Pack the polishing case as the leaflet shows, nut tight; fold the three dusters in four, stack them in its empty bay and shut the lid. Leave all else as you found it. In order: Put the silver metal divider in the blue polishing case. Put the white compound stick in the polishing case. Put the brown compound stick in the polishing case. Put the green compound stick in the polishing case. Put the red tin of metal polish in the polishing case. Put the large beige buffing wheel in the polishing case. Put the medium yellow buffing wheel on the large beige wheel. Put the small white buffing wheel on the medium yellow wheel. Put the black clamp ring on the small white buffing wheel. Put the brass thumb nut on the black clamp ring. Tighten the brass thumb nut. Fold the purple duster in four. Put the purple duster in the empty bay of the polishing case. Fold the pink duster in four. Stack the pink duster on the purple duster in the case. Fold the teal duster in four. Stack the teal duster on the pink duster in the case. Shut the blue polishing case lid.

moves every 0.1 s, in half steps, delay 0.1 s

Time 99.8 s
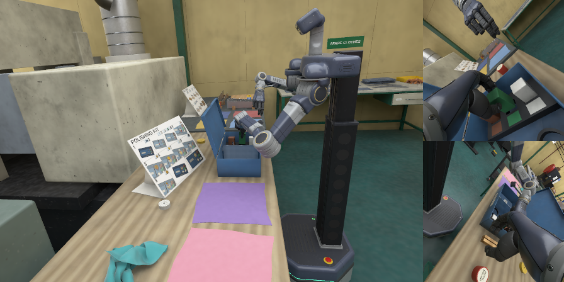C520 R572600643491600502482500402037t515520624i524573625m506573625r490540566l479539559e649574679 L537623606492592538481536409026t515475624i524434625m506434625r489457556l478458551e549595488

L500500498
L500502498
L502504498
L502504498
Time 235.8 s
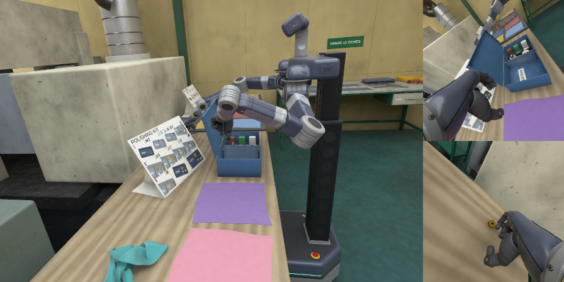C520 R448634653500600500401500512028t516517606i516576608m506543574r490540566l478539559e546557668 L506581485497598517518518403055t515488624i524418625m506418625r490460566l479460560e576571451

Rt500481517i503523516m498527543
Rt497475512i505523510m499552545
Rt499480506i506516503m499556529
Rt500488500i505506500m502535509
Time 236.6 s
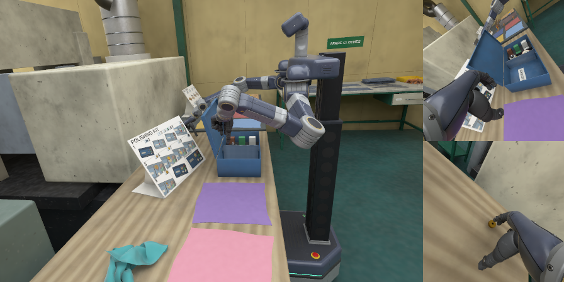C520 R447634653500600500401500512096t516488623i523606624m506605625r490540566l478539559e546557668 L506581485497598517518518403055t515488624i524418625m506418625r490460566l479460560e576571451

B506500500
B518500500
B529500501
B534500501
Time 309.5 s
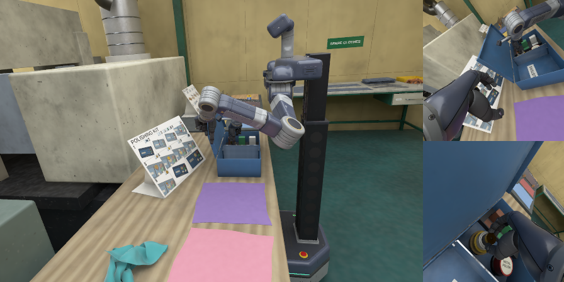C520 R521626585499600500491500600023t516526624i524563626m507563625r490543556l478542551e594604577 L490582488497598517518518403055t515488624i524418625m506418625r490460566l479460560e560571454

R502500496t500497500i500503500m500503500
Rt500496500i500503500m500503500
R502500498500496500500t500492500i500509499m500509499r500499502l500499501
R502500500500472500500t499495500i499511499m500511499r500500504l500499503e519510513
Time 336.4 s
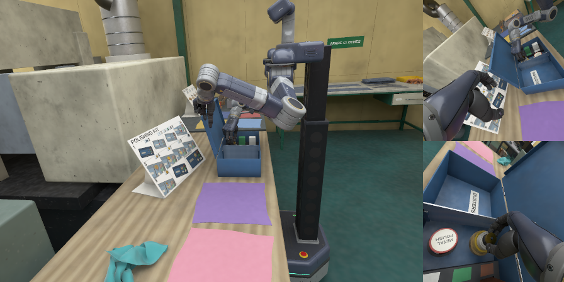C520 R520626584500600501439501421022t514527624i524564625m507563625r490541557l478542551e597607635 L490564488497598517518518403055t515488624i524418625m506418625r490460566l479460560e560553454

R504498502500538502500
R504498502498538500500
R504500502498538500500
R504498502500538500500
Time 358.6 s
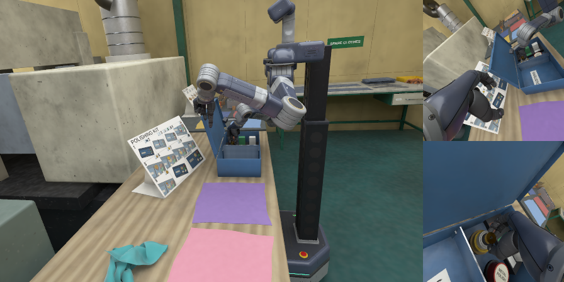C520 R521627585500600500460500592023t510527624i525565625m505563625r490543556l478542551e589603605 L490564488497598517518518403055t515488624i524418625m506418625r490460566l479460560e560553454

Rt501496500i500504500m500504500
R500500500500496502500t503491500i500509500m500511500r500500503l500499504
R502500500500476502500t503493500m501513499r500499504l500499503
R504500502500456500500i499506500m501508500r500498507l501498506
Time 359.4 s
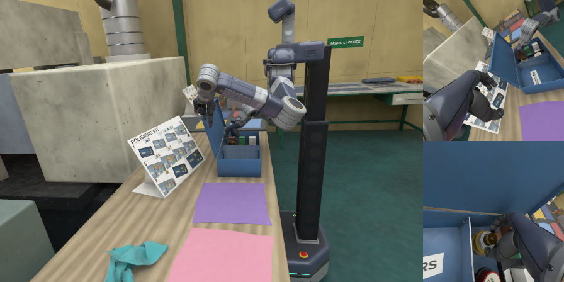C520 R520627584500600500425500566044t514517625i524576625m506577625r490541563l478540556e591606616 L490564488497598517518518403055t515488624i524418625m506418625r490460566l479460560e560553454

R502498502498446500500r500500502
R502498502500446502500r500500502l501500502
R502500502500444502500
R502500502500444500500r500499501
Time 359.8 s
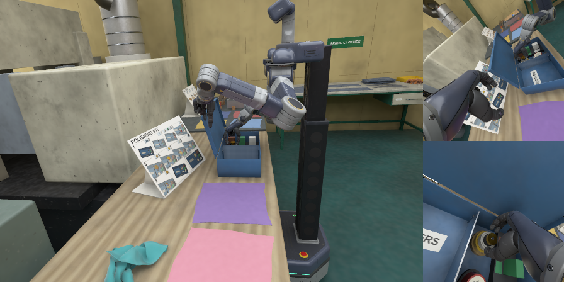C520 R520627584500600500405500530044t515518625i524576625m506577625r490541565l479539559e593607629 L490564488497598517518518403055t515488624i524418625m506418625r490460566l479460560e560553454

R502498502500446500500
R502498502498450500500
R502498502498468502500
hold
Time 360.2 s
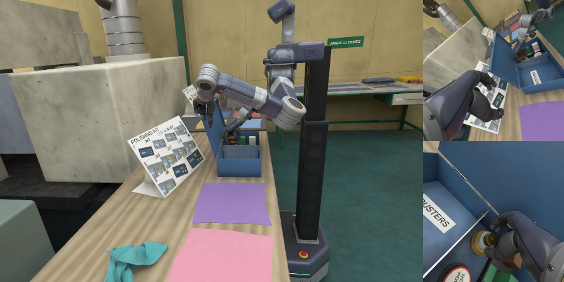C520 R520627584500600500400500491044t515518625i524576625m506577625r490540566l479540559e596606639 L490564488497598517518518403055t515488624i524418625m506418625r490460566l479460560e560553454

hold
hold
R504500502t500506500i500496501m500495500
hold
R504500502t500506500i500496500m500495500
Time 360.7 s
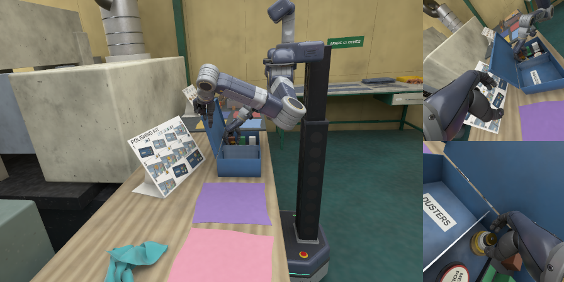C520 R520627584499600500401499490039t515520625i524574626m506574625r490540566l479540559e597606640 L490564488497598517518518403055t515488624i524418625m506418625r490460566l479460560e560553454

Rt500506500i500494500m500495500
Rt500505500i500494500m500495500
Rt500505500i500495500m500495500
Rt500501500i500494500m500495500
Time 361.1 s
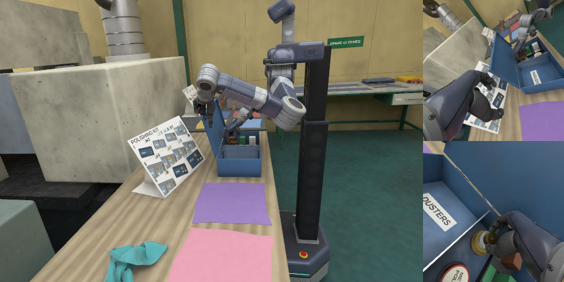C520 R520627584500600500401499490027t515526625i524567626m506568625r490540566l479540559e597606641 L490564488497598517518518403055t515488624i524418625m506418625r490460566l479460560e560553454

Ri500494500m500495500
Ri500499500m500497500
R502500502t502518495i499493497m500494497r500500499l500500499
Rt504532488i498487495m500488494r500500497l500500497
Rt505542481i497481493m499483491
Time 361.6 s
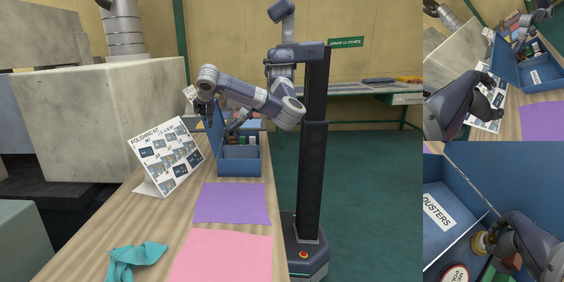C520 R520627584500600500401500490023t515526625i524564626m506564626r490540566l479540559e597606640 L490564488497598517518518403055t515488624i524418625m506418625r490460566l479460560e560553454

R502498502500500500500t505540482i497481493r500500497
Rr500500497l501501498
Ri497480492m500483492r500500497l501501498
Rr500500497l501501498
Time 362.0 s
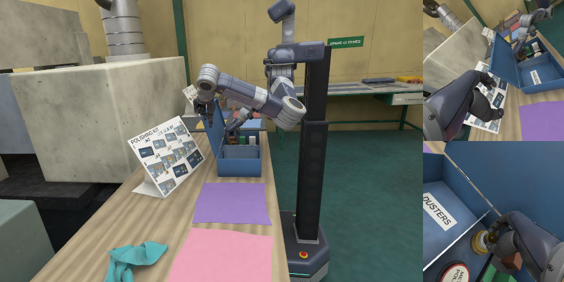C520 R521627584500600500401500490020t514529624i524564625m505563625r490540562l479540556e597606641 L490564488497598517518518403055t515488624i524418625m506418625r490460566l479460560e560553454

Rr500500497l500500498
hold
Ri495482493r500501497l500500498
hold
R500498502500502500500
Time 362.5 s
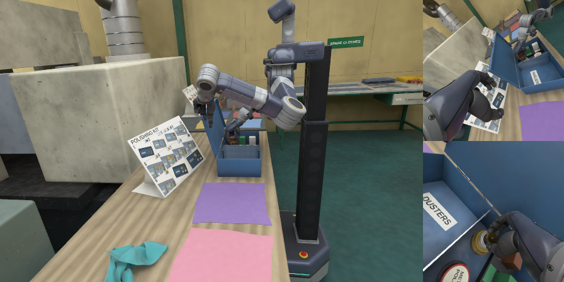C520 R521627584500600500401500490019t514529624i525562625m505563625r491540558l479540553e597606641 L490564488497598517518518403055t515488624i524418625m506418625r490460566l479460560e560553454

R500498504500510500500t507538482r499501499l500501499
R500498504500516500500
R500498504502520500500
R500498504502522500500r500502499
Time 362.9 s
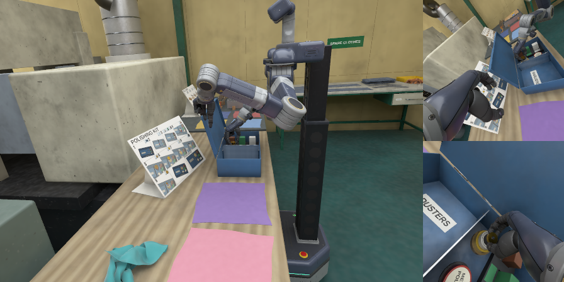C520 R521627584500600500400500495019t512529624i524563625m505564625r490541557l479541552e596606639 L490564488497598517518518403055t515488624i524418625m506418625r490460566l479460560e560553454

R500498504500522502500
R500498506500522502500
R502498506500522500500t511539482l500500499
R500498504500524500500
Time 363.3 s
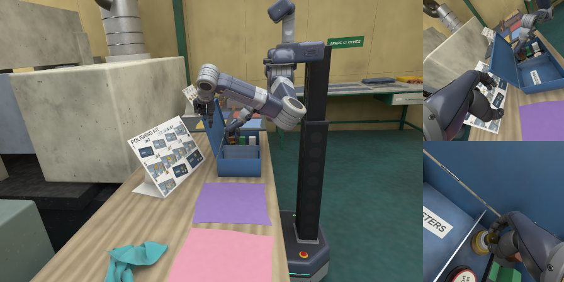C520 R521627584500600500401500510019t510529624i524563625m505564625r490543556l478542551e595606636 L490564488497598517518518403055t515488624i524418625m506418625r490460566l479460560e560553454

R500498504500524500500
R502498504500520500500t514539482
R502498506500514500500
Rt517539482
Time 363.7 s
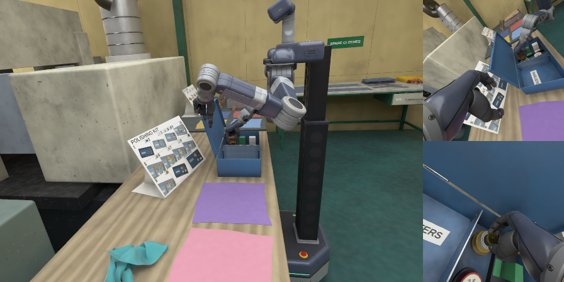C520 R520627584500600500403500525019t508530624i524562625m505564625r490543556l478542551e594607633 L490564488497598517518518403055t515488624i524418625m506418625r490460566l479460560e560553454

hold
hold
hold
R502498504502512500500t517539481i496481492
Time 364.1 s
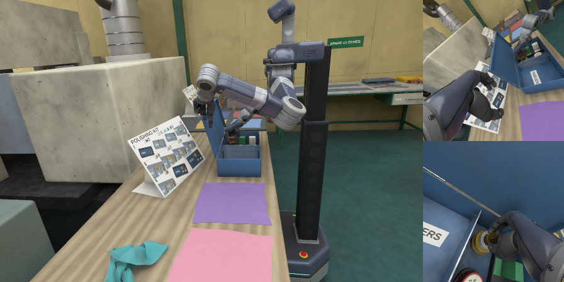C520 R520627584500600500404500527019t509529624i524562625m505564625r490543556l478542551e594607632 L490564488497598517518518403055t515488624i524418625m506418625r490460566l479460560e560553454

R502498504502522500500
R502498504500526500500
R502498504500526500500
R502498504500526500500t518539481
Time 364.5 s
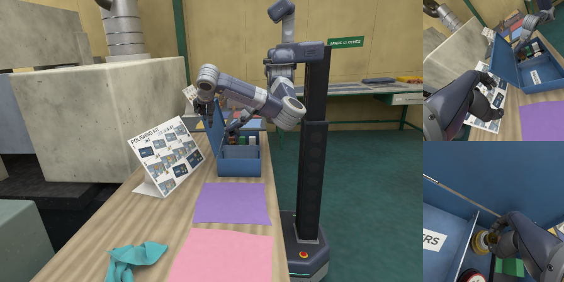C520 R520627584500600500407500538019t509529624i522563625m505564625r490543556l478542551e593607629 L490564488497598517518518403055t515488624i524418625m506418625r490460566l479460560e560553454

R502498504500526500500
R502498502500526500500
R502498502500526500500t519540481
R502498502500526500500
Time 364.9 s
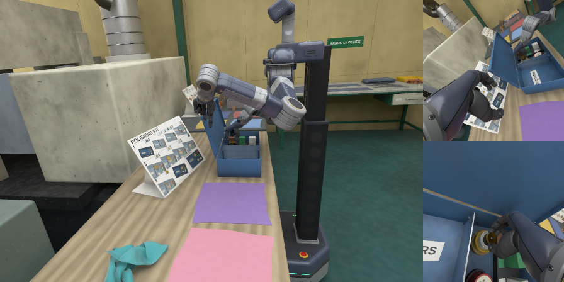C520 R520627584500600500415499553019t509529624i522563625m505564625r490543556l478542551e592607624 L490564488497598517518518403055t515488624i524418625m506418625r490460566l479460560e560553454

R502498502500524500500t521540480
R502498500500516500500
hold
hold
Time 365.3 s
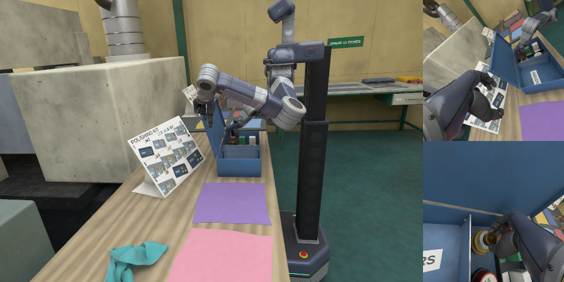C520 R521627585500600501424499565018t508530624i523564625m505562624r490543556l478542551e591606620 L490564488497598517518518403055t515488624i524418625m506418625r490460566l479460560e560553454

Rt522540480i497478491m500485493
hold
hold
R500498500498510500500
R500498500498518500500
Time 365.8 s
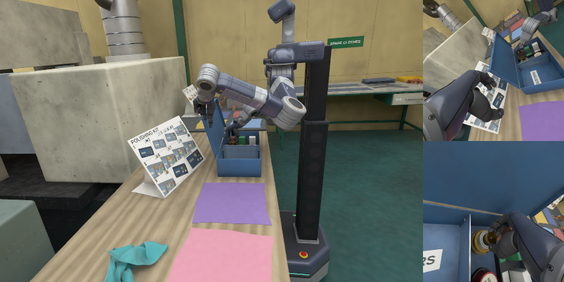C520 R521627585500600501424499566017t508530624i524564625m504561624r490543556l478542551e591606620 L490564488497598517518518403055t515488624i524418625m506418625r490460566l479460560e560553454

R500498500498522500500i496477490m501487494
R500498500498524500500
R500498498500524500500
R500498500500522500500i493476490
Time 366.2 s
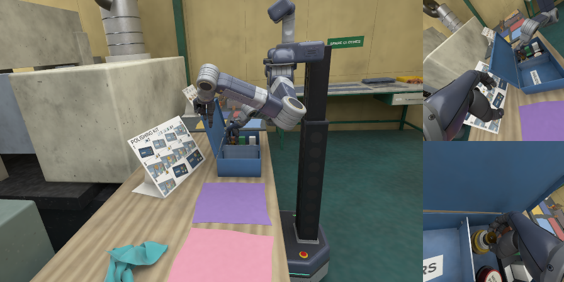C520 R521627585500600500435500576017t508530624i527563625m504561624r490543556l478542551e590606616 L490564488497598517518518403055t515488624i524418625m506418625r490460566l479460560e560553454

R500498502500522498500
R502500504500524498500t513539480i495477490m501484492
R502500500498522500500i504479493e498494472
R502500500500522502500
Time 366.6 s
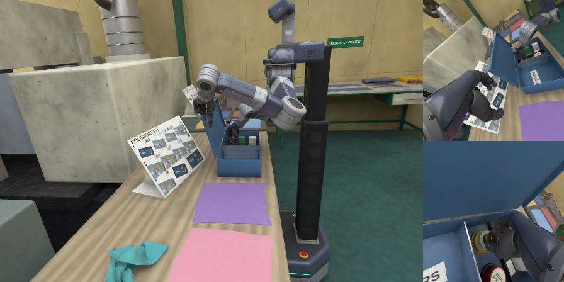C520 R521627585501600500447500585020t517528624i518565625m505562624r490543556l478542551e588605611 L490564488497598517518518403055t515488624i524418625m506418625r490460566l479460560e560553454

R500500500500522502500t512540480i501478491m500486493
R498500500498520500500i497476490e502490468
R496500500500514500500
Rt511540481
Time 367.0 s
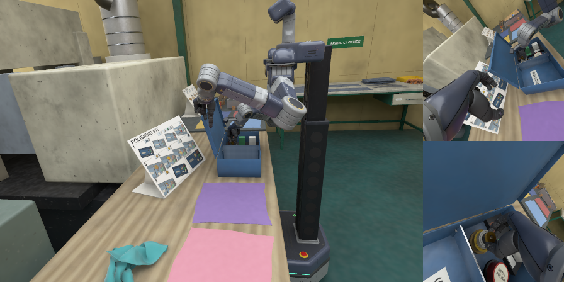C520 R521627585501600500460500591020t516529624i523565625m505562624r490543556l478542551e589604606 L490564488497598517518518403055t515488624i524418625m506418625r490460566l479460560e560553454

R498500500
Ri499477491
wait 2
R498500500t510531488i499483494m500489496
R496500500498502502500t504511498i499494499m500496499
R494500498t500499500i499501500m500501500
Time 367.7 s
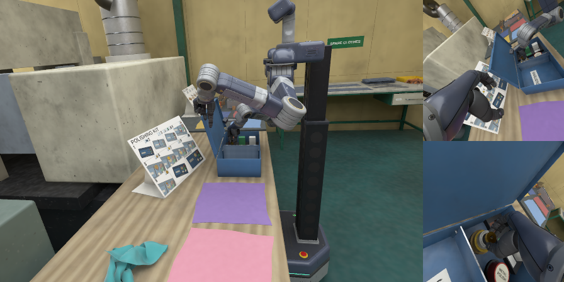C520 R521627585500600501461500592020t515528624i522565625m505562624r490543556l478542551e589603605 L490564488497598517518518403055t515488624i524418625m506418625r490460566l479460560e560553454

R494500498t501498500i499503500m500502500
Rt502498500i499504500m500503500
R498500500500496500500t502497500i500504500m500504500
R500500500500474500500t501489499i501511500m500513500r500498504l500499504
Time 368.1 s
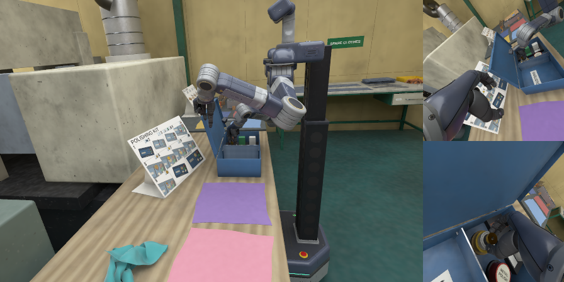C520 R520627584500600500461500592027t514525625i521567625m505565625r490543556l478542551e589603604 L490564488497598517518518403055t515488624i524418625m506418625r490460566l479460560e560553454

R504500500500452500500t500491499i502508500m501513500r500499503l500499503
R504500502500442500500t500494500i502505500m501508500r500498507l501498506
R504498502498440500500t500499500m501501500r500500504l500499503
R502498502498440502500t500501500r500500504
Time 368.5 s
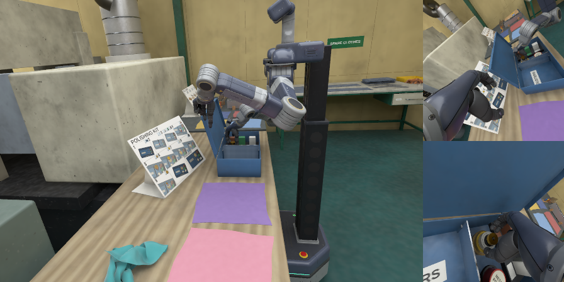C520 R520627584500600500436500577046t515516624i523576626m506578625r490542560l478540554e590605613 L490564488497598517518518403055t515488624i524418625m506418625r490460566l479460560e560553454

R502500500500442502500r500500502l500500502
R502500500500442500500r500500502
R502498502500442500500
R502498502500442502500r500500502l501500502
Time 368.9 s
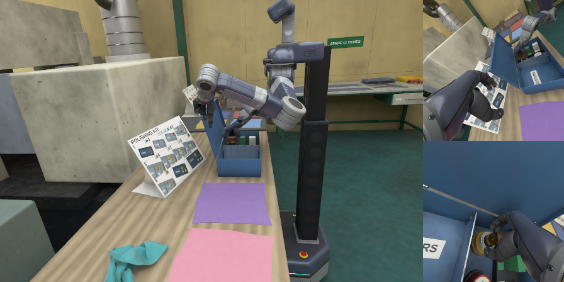C520 R520627584500600500409500541045t515517624i523576626m506576625r490541564l478539558e593607627 L490564488497598517518518403055t515488624i524418625m506418625r490460566l479460560e560553454

R502500502500442502500r500499501
R502500502498442500500r500499501
R502500502498442500500
R502498502500442500500
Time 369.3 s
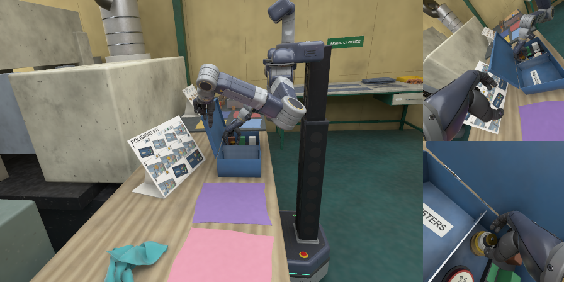C520 R520627584500600500400500498044t515517624i523576626m506576625r490541566l479539559e596606638 L490564488497598517518518403055t515488624i524418625m506418625r490460566l479460560e560553454

R502498502500446502500e506496524
R502500502500466502500
hold
R502498502
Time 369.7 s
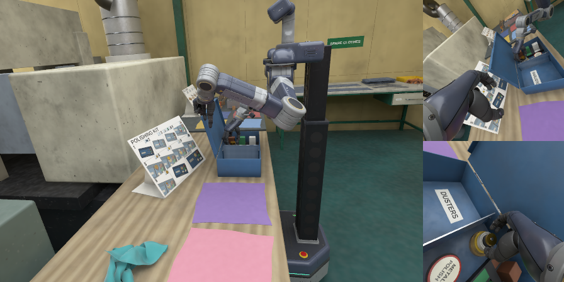C520 R520627584500600500408500462044t515517624i523576626m506576625r490540566l479539559e598605643 L490564488497598517518518403055t515488624i524418625m506418625r490460566l479460560e560553454

hold
hold
hold
R504500502t500505500i500494499m500496500
R506500502
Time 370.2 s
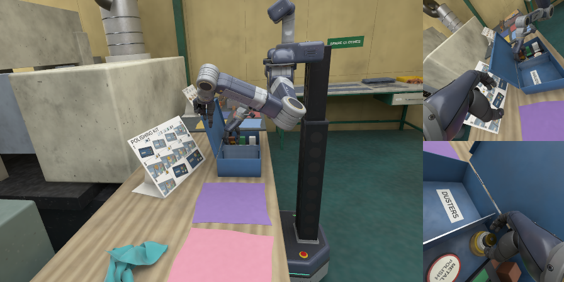C520 R520627584500600500408500462044t515517624i523576626m506576625r490540566l479539559e598605643 L490564488497598517518518403055t515488624i524418625m506418625r490460566l479460560e560553454

Ri500495500m500496500
Rt500504500i500497500m500496500
Ri500497500m500496500
Rt500503500i500496500m500496500
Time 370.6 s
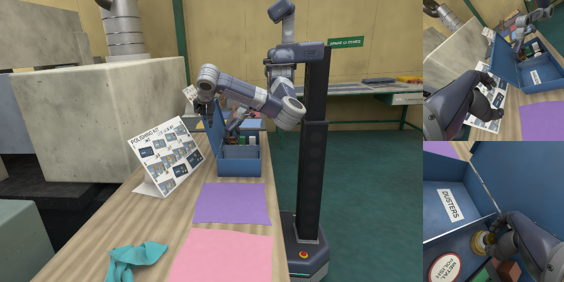C520 R520627584500600500408500462033t515522624i523570625m506571625r490540566l479539559e598605644 L490564488497598517518518403055t515488624i524418625m506418625r490460566l479460560e560553454

Rt500504500i500496500m500496500
Rt500504500i500496500m500496500
Rt500499500i500496500m500496500
Ri500496500m500496500
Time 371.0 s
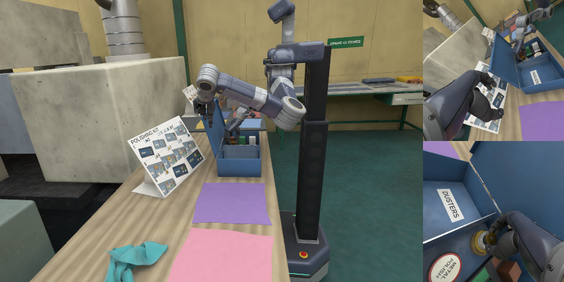C520 R520627584500600500408500462026t515525625i523565625m506566625r490540566l479539559e598605644 L490564488497598517518518403055t515488624i524418625m506418625r490460566l479460560e560553454

Ri500501500m500496500
Rm500495500
Rt501509499i500496499m500497499
Rt502523494i499489497m500492496r500500498l500500498
Rt502525493i499488497m500490495r500500497
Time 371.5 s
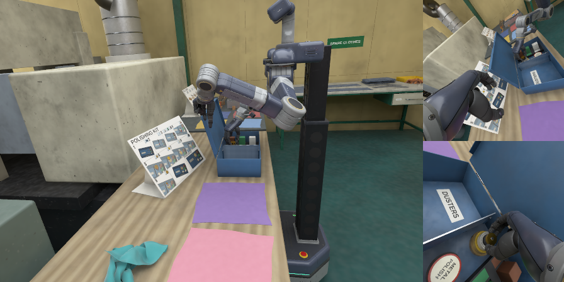C520 R520627584500600500408500462024t515524624i523563625m506563625r490540566l479539559e598605644 L490564488497598517518518403055t515488624i524418625m506418625r490460566l479460560e560553454

Rt501519495i499491498m499491496l501500497
Rt501522493i498489496m499489495r500500497
Rt502526491i498487495m499488494r500500497l501501498
Rl500500498
Rt502528491i498486496m500486495r500500497l500500498
Rt502533487i497484494m500484493l500500498
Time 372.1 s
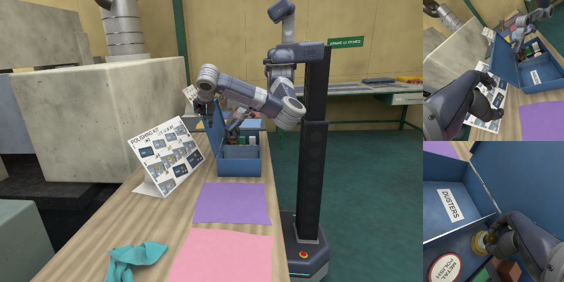C520 R520627584500600500408500462021t516526624i524562625m506562625r490540561l479540555e598605644 L490564488497598517518518403055t515488624i524418625m506418625r490460566l479460560e560553454

R504498502500512500500t502536485i497482493m499482492r500501497l500501498
R504498502500526500500t503538483i497481492m499481490l500501498
R504498502500532500500t503537484l500501498
R504498502500532500500t503531489i496485495m499484493r499501498l500501498
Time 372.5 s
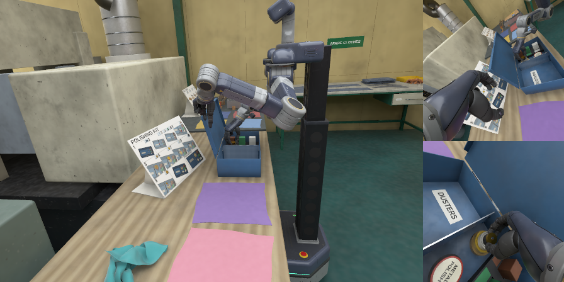C520 R520627584500600500404500471020t515527624i525561625m507562625r490541558l479541553e598605643 L490564488497598517518518403055t515488624i524418625m506418625r490460566l479460560e560553454

R506498502500530500500t503529489i496487495m495484493
R506498502500530500500t506532487i495486494m495482491
R504500504500520498500t509535485i496483493m497479489r500502499
Rt511536484i496483493m498477488
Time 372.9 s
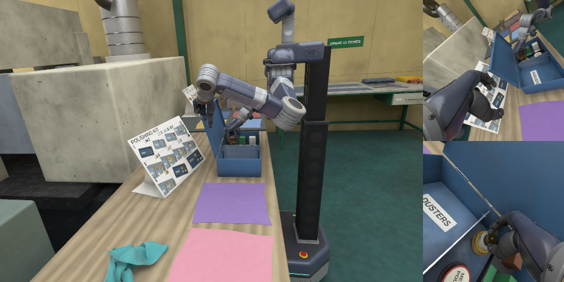C520 R520627584499600499400499494019t511528624i524560625m507565626r490542556l478542551e596606640 L490564488497598517518518403055t515488624i524418625m506418625r490460566l479460560e560553454

hold
hold
hold
hold
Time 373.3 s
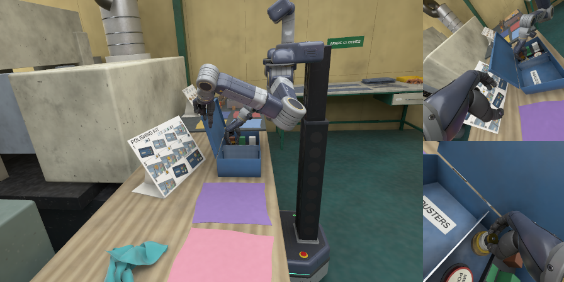C520 R520627583500600499400500496019t511528623i523560625m504565626r490543556l478542551e596606639 L490564488497598517518518403055t515488624i524418625m506418625r490460566l479460560e560553454

R503500514502516500500
R503500516502530500500t512536484
R503500514502534500500
R503500514502534498500i496481492m502479490
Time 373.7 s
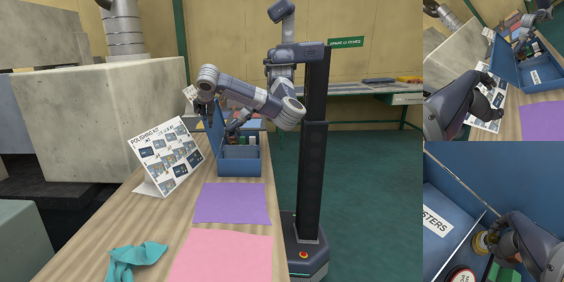C520 R521627584499600499400500509018t512529623i525561625m503563625r490543556l478542551e596606638 L490564488497598517518518403055t515488624i524418625m506418625r490460566l479460560e560553454

R503500514502536498500
R503500514502534498500
R503500512502522498500
Rt515535484i494481491m498477488
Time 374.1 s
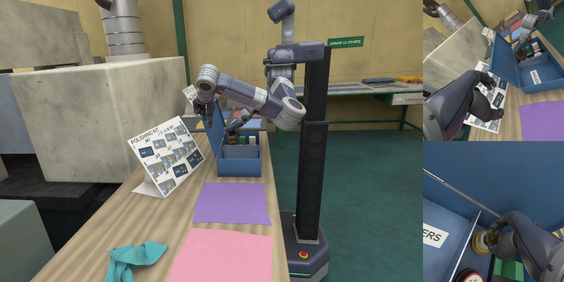C520 R520627584500600499405500530018t509529623i526560625m507564626r490543556l478542551e594607632 L490564488497598517518518403055t515488624i524418625m506418625r490460566l479460560e560553454

R503500512502506500500
Rt517535484i494480491
hold
Rt519536484
R503500514502508498500
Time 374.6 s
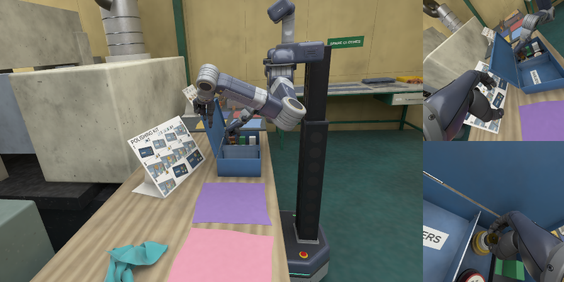C520 R520627584499600500405499531018t509529623i525560625m504564626r490543556l478542551e594607631 L490564488497598517518518403055t515488624i524418625m506418625r490460566l479460560e560553454

R505500516502518496500
R505500516502530496500t520536483
R505500516502536498500
R503500514502538498500
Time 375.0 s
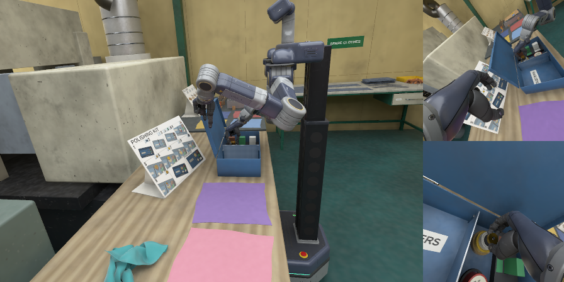C520 R520627584500600500408500540018t508529623i525559624m504564626r490543556l478542551e593607628 L490564488497598517518518403055t515488624i524418625m506418625r490460566l479460560e560553454

R503500512502540498500
R507500508502536498500t502524489i497484493m501474487
R508496499500520500500t492516493i498487495m501486494
hold
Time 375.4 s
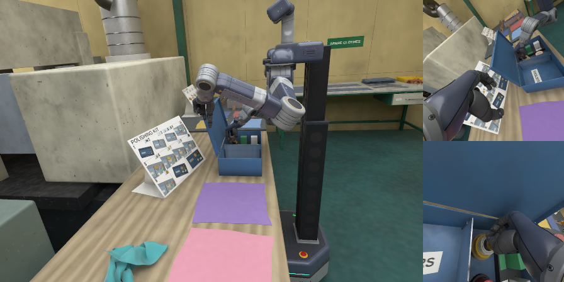C520 R520627587501600501422500562000t529549617i523553623m505554622r490543556l478542551e592607622 L489564488497598517518517403055t515488624i524418625m506418625r490460566l479460560e560553454

Rt491519491i495485494m499486493
Ri498482493m496485493
Rt493518490m496484492
Rt493519489i497480491
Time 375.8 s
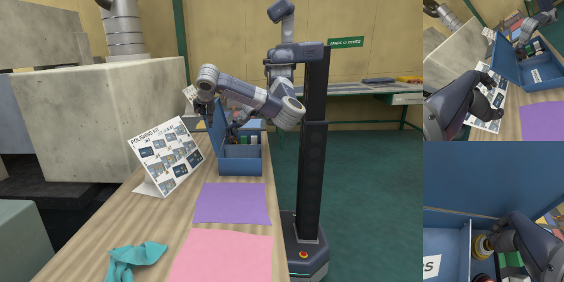C520 R520627587500600502424499565000t527550618i522555625m509554624r490543556l478542551e591607620 L490564488497598517518518403055t515488624i524418625m506418625r490460566l479460560e560553454

Rt494520489m496483491
R508494495
R508486495i497480491
R508478495t494521488i495479491m498482490
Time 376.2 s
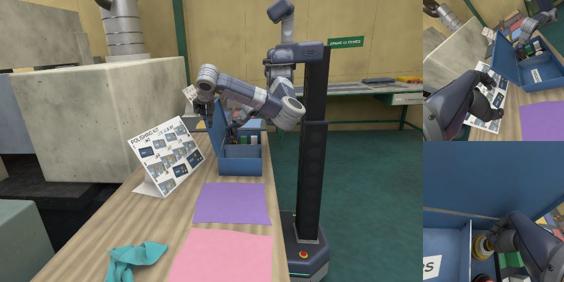C520 R520626587500600502424499565000t527550619i523554625m507553625r490543556l478542551e591607620 L490564488497598517518518403055t515488624i524418625m506418625r490460566l479460560e560553454

R508472495498496500500t494521488m497481489e503496484
R510466495498494500500
R512464497498492500500t494522488i494477490m499490494
R508472503498492500500t494523487m500499500
